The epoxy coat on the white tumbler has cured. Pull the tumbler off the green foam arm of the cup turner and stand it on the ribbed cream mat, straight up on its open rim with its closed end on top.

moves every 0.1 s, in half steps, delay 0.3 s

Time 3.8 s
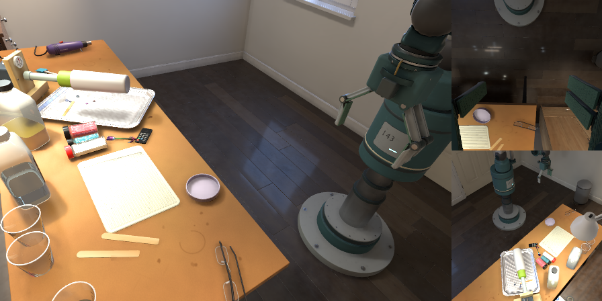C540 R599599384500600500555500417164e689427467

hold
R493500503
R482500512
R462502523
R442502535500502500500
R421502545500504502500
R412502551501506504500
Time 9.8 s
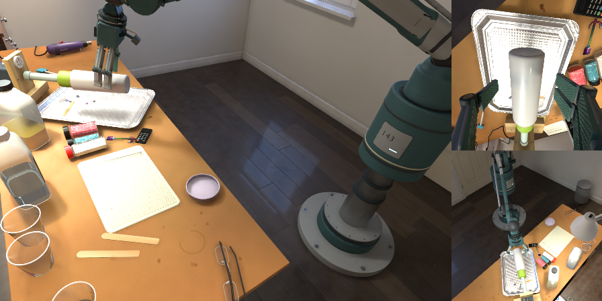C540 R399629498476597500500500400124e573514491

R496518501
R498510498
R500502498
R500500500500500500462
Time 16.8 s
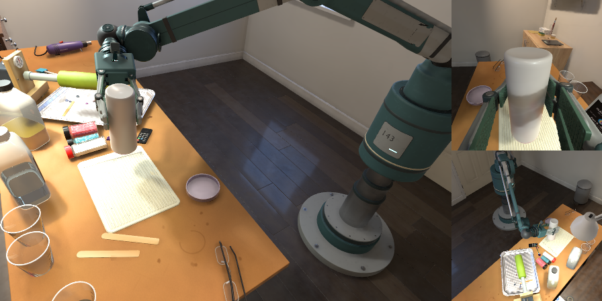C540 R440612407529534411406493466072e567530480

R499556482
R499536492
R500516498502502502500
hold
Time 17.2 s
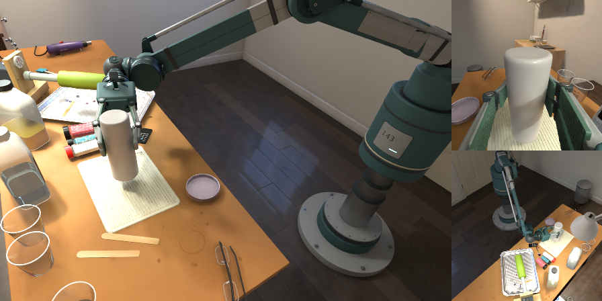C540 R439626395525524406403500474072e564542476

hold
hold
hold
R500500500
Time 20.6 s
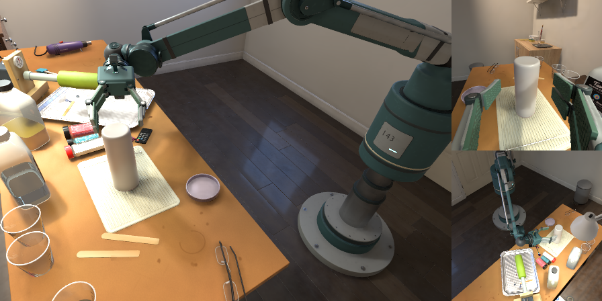C540 R432620419524525406403499475114e563545487

R494486523
R498494509
hold
hold
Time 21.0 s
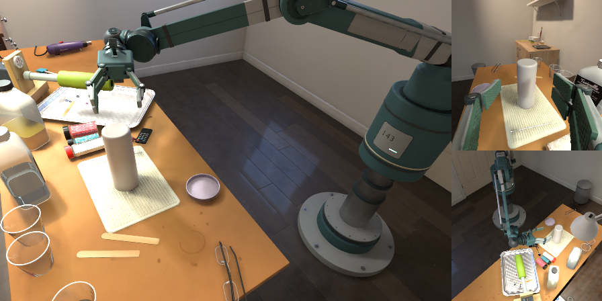C540 R429614431524525406403499475114e563546494

hold
hold
R500500500
R500502498
hold
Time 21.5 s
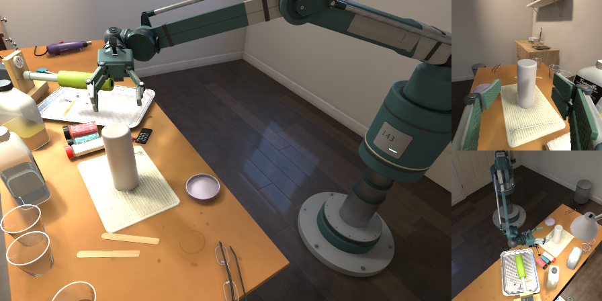C540 R429613432524524406403499475114e563547494

hold
hold
hold
hold
hold
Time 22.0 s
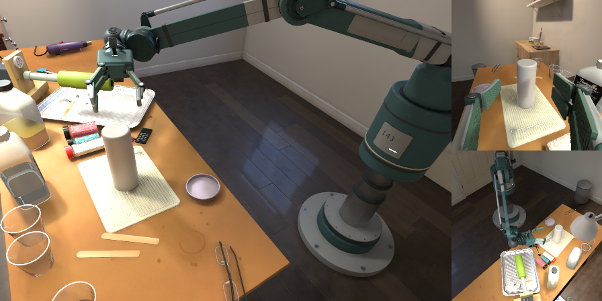C540 R429613432524524406403499475114e563547494

hold
hold
hold
hold
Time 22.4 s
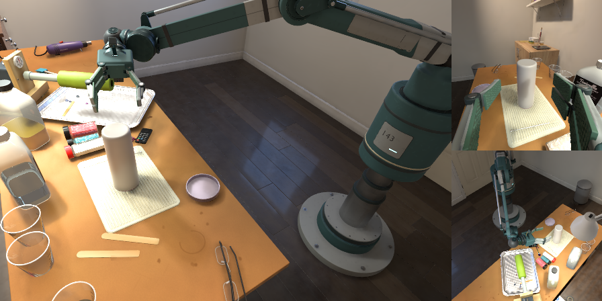C540 R429613432524524406403499475114e563547494

hold
hold
hold
hold
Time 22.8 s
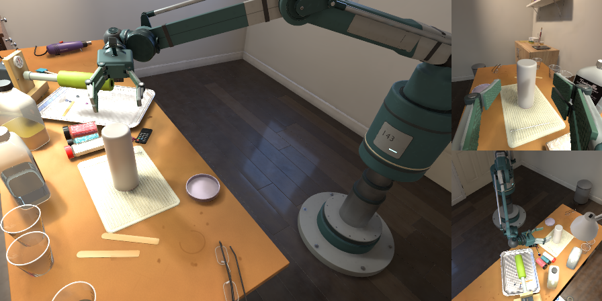C540 R429613432524524406403499475114e563547494

done
